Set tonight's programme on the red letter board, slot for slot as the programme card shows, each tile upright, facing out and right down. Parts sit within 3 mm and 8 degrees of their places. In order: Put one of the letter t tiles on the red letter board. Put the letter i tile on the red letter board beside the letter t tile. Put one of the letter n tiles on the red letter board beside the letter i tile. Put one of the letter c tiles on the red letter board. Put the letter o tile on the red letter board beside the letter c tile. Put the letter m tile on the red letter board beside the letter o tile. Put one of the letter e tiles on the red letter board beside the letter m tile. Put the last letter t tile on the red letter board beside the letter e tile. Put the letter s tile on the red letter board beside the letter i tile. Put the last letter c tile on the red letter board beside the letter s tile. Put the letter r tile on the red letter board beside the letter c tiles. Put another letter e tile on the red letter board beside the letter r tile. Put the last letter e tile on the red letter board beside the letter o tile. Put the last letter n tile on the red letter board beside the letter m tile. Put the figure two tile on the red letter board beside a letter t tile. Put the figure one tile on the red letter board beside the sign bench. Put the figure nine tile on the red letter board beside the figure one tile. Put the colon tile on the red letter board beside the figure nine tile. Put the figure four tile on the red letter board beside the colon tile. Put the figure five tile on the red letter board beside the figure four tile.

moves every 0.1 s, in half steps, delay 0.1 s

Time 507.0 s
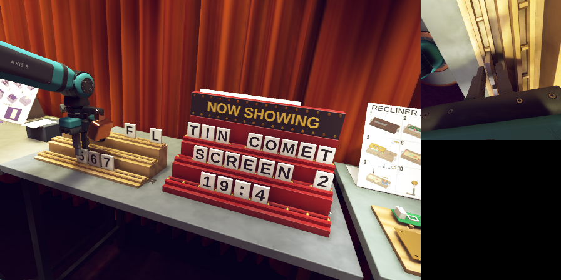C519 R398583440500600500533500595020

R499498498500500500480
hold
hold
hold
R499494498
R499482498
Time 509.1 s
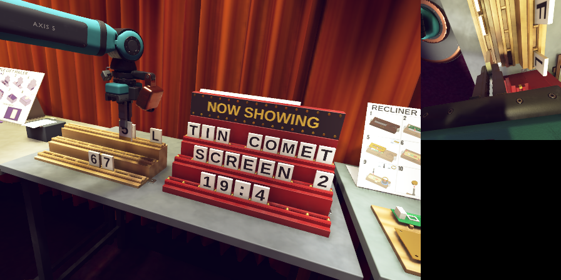C519 R443551426499600500533500595007

R631494457
R630496455
R631494457
R631494457
R631494457
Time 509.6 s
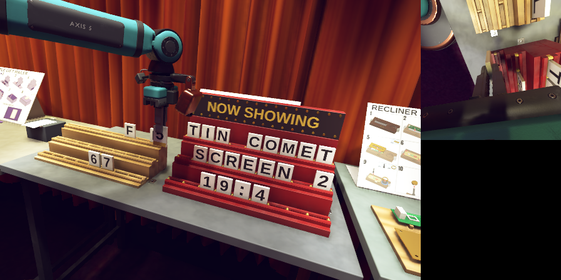C519 R472550417500600500533500595007

R631496457
R631496457
R629494458
R629494458
R629494456
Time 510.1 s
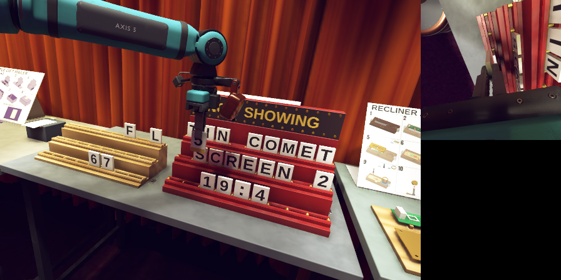C519 R501548409500600500533500595007

R629494458
R629494458
R629494457
R629496458
R627502458
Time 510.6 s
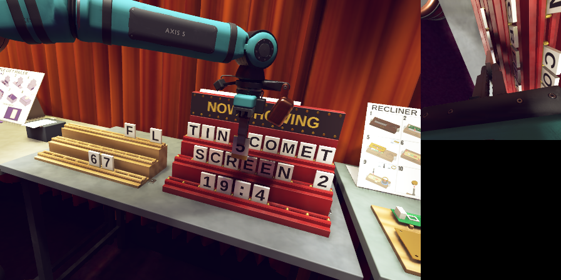C519 R529547400500600500533500595007

R622516460
R612536463
R591560469
R559586480
R528598488
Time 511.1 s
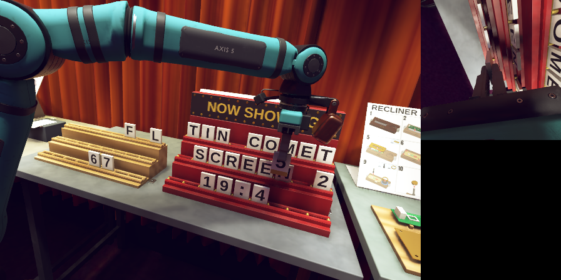C519 R554555392500600500533500595007

R507596496
R499580498
R497556499
R497534499
R497514499
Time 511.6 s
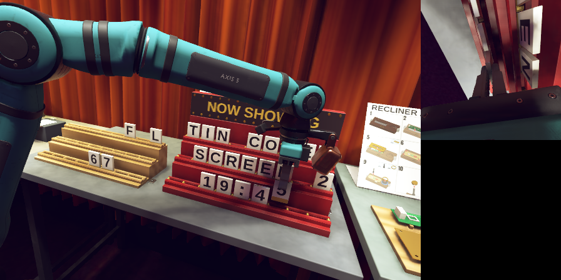C519 R556573391500600500533500595007

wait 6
R497496499
hold
hold
R497498499
R497502497
R497506497
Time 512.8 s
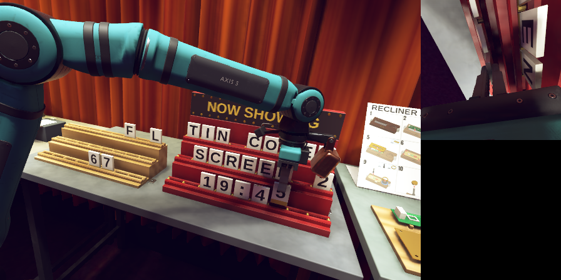C519 R556575391500600500533500595007

R497508497
R497510499
R497510499
R499510498
R499510498
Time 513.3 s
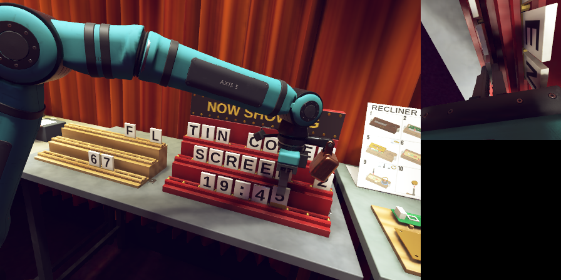C519 R556577391500600500533500595007

R499510498
R497510499
R497506499
hold
hold
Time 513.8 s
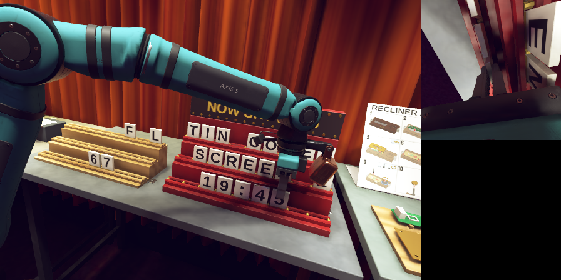C519 R556580391500600500533500595007

hold
R497498499502500499513
hold
hold
R497496499500500500500
R497492499
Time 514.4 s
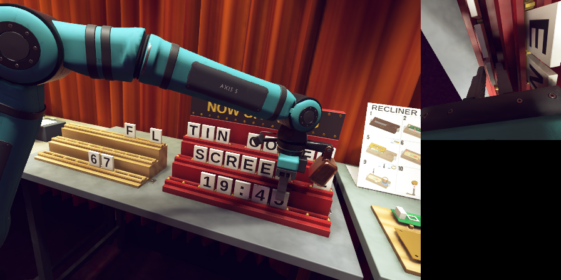C519 R556580391500600500533499595020

R497482499
R497466497
R494442494
R483420489502500499500
R467404478506500498500
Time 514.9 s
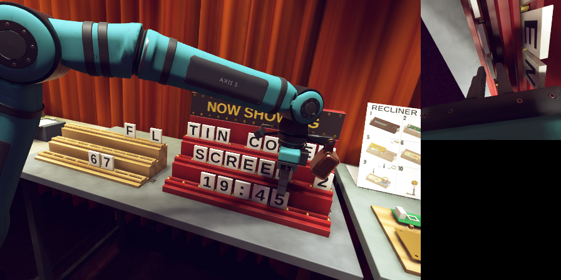C519 R556574391500600500533500595020

R453398468513500495500
R444400460523500492500
R439406458530500490500
R438412456536500488500
R439416458536500488500
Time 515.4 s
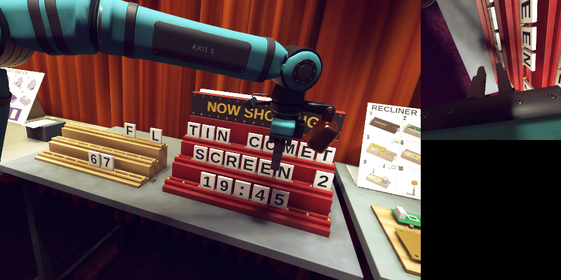C519 R545553384505599514532485593020

R439418458534500488500
R442422461526500491500
R448432465519500493500
R459446472
R472462480
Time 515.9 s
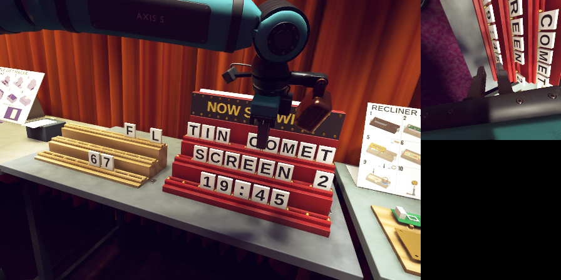C519 R533537375512593535530463588020

R482476485
R489486493
hold
hold
hold
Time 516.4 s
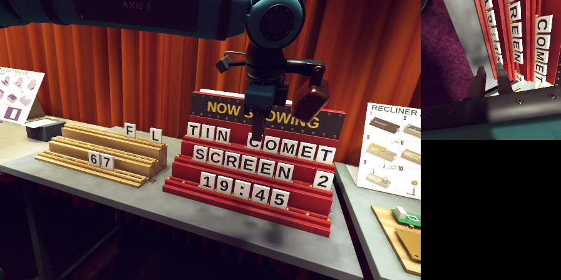C519 R530533373513593535530462588020

hold
hold
hold
hold
hold
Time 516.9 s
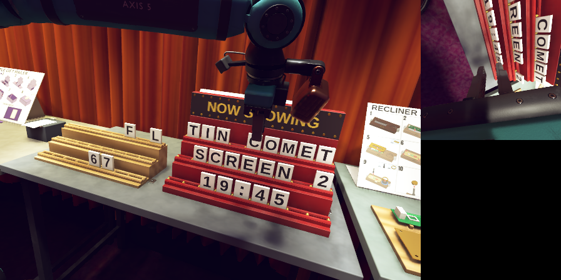C519 R530533373512593535530463588020

hold
hold
hold
hold
hold
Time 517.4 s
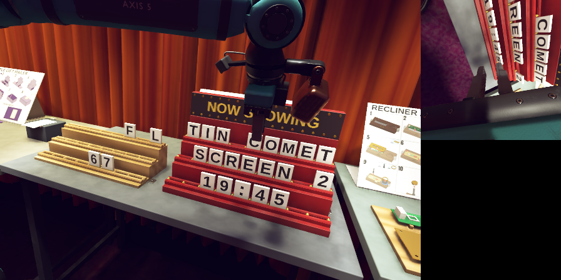C519 R530533373512593535530463588020

done
